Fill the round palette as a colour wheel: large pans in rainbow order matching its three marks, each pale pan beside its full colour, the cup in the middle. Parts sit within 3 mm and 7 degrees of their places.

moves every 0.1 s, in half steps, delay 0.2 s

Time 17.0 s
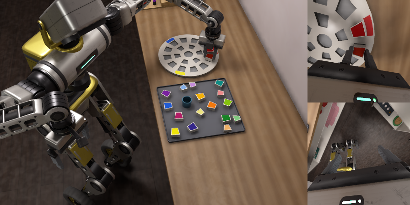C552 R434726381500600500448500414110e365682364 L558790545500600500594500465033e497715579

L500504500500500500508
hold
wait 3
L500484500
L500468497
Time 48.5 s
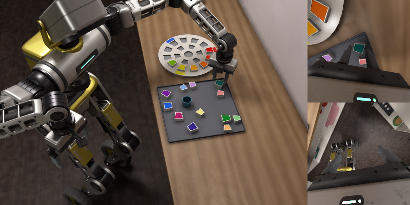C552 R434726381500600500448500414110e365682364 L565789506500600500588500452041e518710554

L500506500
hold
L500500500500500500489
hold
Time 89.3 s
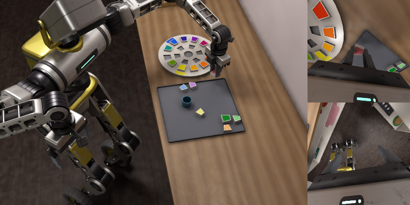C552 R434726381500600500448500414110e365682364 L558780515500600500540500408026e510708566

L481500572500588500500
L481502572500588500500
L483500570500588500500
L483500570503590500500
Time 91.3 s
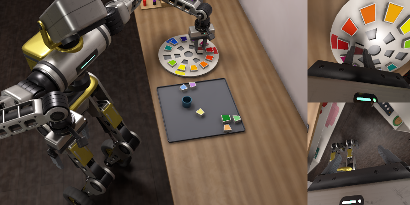C552 R434726381500600500448500414110e365682364 L547789557500600500401500483026e483719588

L500510500500500500510
L500504500500500500508
hold
hold
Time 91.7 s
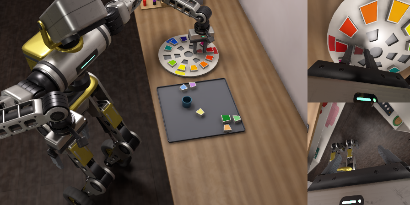C552 R434726381500600500448500414110e365682364 L547791557500600500401500483034e484719587

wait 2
L500484500
L500468497
L501466482500508500500
L506472461500518500497
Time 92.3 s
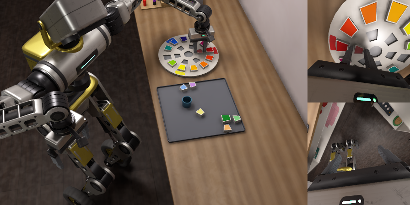C552 R434726381500600500448500414110e365682364 L547787557500600500401501483034e483719588

L513480433500528500500
L516486411500536500500
L518494394500544500500
L520498386500550500500
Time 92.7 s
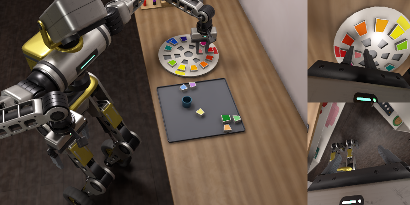C552 R434726381500600500448500414110e365682364 L549783543501600500400501504031e491716584

L520500380500552500500e577466430
L520500380500550500500
L522498382500550500500
L520500380498552501500
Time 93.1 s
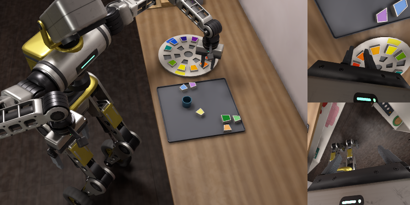C552 R434725381500600500448500414110e365682364 L554782516501600501409500541031e508709569

L522500379498552501500
L520500380500550500500
L520500380499550498500e540496393
L520498380499550498500e530498390
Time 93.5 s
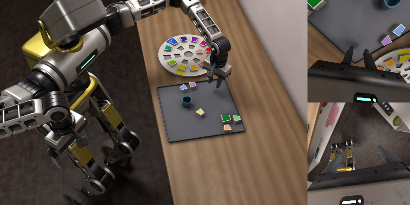C552 R434726381500600500448500414110e365682364 L559783490500600501432499573031e520707547

L522500382500550500500e521508387
L520502383500550500500e513516383
L519504391499548498500
L516504404499542498500
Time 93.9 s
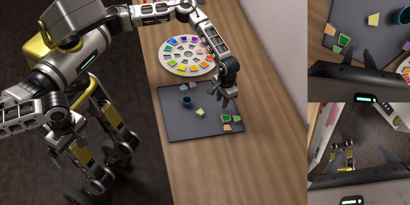C552 R434725381500600500448500414110e365682364 L563783463500600501465499594031e526708521

L513504428500532500500
L509504451500522500500
L505502476
L502500493499502498500
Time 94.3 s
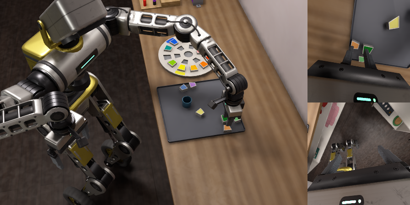C552 R434726381500600500448500414110e365682364 L566784446500600501490499599031e524713502

hold
hold
hold
hold
L501500502
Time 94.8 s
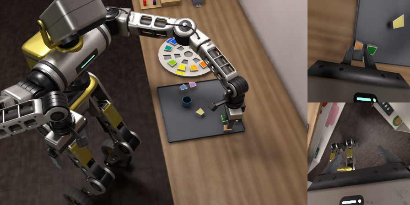C552 R434726381500600500448500414110e365682364 L566784446500600500491500600031e523713502

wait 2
L500518500
L500536500
L499540498
L499532498
L500518500
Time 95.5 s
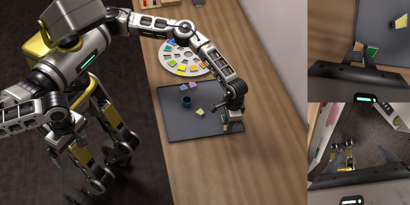C552 R434726381500600500448500414110e365682364 L566789446500600500491500600031e523717501

hold
hold
L500500500500500500492
hold
